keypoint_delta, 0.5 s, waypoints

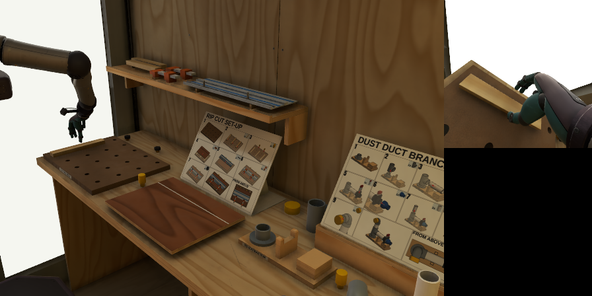R -689 728 1965, -5 100 3, -66 -6 75, 55, tips 15 12 124, 24 81 125, 6 82 125, -10 41 66, -21 40 59. Base. Camera 811, 0 37 93, 100 1 0

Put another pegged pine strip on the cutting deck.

R500500500509501489490499511t501476498i492524498m500463451l500500500 B500500500
